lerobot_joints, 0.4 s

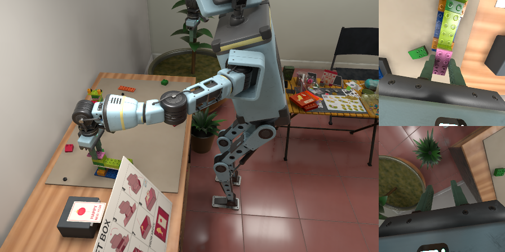R joints 112 70 -71 134 104 -104 77, 338 -297 202, 0 0 -100, 19 98 0, 39. L joints 112 55 -87 42 88 -91 -14, 563 601 117, 0 0 -100, 2 100 0, 31. Torso joints 445. Base. Camera 77 1271 963, 13 -72 -68, -98 -18 1
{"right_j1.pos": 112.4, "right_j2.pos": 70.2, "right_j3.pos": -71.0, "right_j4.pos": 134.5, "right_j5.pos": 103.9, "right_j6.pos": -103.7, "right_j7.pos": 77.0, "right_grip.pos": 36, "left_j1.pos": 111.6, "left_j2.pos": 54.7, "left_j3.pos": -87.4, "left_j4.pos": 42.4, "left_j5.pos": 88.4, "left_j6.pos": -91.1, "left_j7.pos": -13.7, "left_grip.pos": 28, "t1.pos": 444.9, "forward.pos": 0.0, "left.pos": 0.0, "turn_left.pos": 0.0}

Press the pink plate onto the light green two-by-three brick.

{"right_j1.pos": 112.4, "right_j2.pos": 69.9, "right_j3.pos": -71.0, "right_j4.pos": 134.3, "right_j5.pos": 103.9, "right_j6.pos": -103.8, "right_j7.pos": 77.1, "right_grip.pos": 36, "left_j1.pos": 110.1, "left_j2.pos": 54.5, "left_j3.pos": -87.1, "left_j4.pos": 42.0, "left_j5.pos": 88.5, "left_j6.pos": -89.9, "left_j7.pos": -13.9, "left_grip.pos": 18, "t1.pos": 444.8, "forward.pos": 0.0, "left.pos": 0.0, "turn_left.pos": 0.0}
